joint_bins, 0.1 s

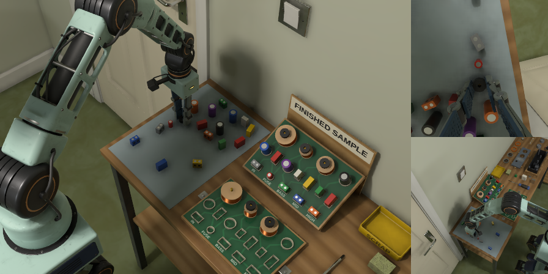R joints -17 54 1 89 -2 37 20, 550 174 25, 0 0 -100, 0 100 0, 24. Torso joints 391. Base. Camera -57 -614 1131, 42 48 -77, 74 -67 -1

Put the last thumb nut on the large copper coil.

128 126 128 129 128 130 128 0 128 128 128 128
